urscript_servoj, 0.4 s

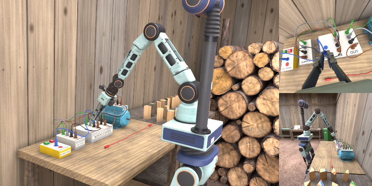R joints -1 34 0 116 -40 -2 39, 616 17 161, 53 3 -85, 5 -100 -1, 13. Torso joints 426. Base. Camera -438 1335 646, 49 -85 -19, -86 -51 6
servoj([-0.0118, 0.5881, 0.0061, 2.0159, -0.7015, -0.0316, 0.6784])
rq_move(232)
set_torso([0.426])
set_base([0.000, 0.000, 0.0000])

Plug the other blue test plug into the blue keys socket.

servoj([-0.3609, 0.7351, -0.3865, 2.0345, -0.4187, -0.3848, 0.6078])
rq_move(244)
set_torso([0.427])
set_base([0.000, 0.000, 0.0001])
